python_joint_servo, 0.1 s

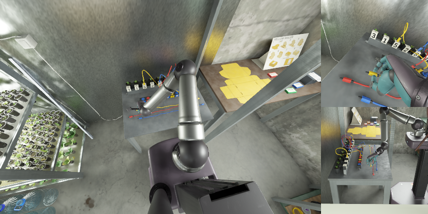R joints 11 72 41 112 27 -48 -30, 513 219 48, 9 28 -96, 100 -7 7, 2, tips 16 33 107, 19 55 109, 6 45 64, -10 43 57, -22 42 52. Torso joints 743. Base. Head -12 58. Camera 10 139 854, 52 -11 -85, -21 -98 0
arm.servo_j([0.193, 1.249, 0.713, 1.957, 0.476, -0.841, -0.518])
arm.gripper.move(0.002)
arm.move_thumb(0.016, 0.033, 0.107)
arm.move_index(0.019, 0.055, 0.109)
arm.move_middle(0.006, 0.045, 0.064)
arm.move_ring(-0.010, 0.043, 0.057)
arm.move_little(-0.022, 0.042, 0.052)
torso.move(0.743)
base.move(0.000, 0.000, 0.000)
head.move(-0.217, 1.013)

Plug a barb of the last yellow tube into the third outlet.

arm.servo_j([0.035, 1.114, 0.658, 1.975, 0.713, -0.993, -0.686])
arm.gripper.move(0.000)
arm.move_thumb(0.018, 0.052, 0.095)
arm.move_index(0.023, 0.034, 0.094)
arm.move_middle(0.006, 0.045, 0.063)
arm.move_ring(-0.010, 0.043, 0.056)
arm.move_little(-0.022, 0.042, 0.051)
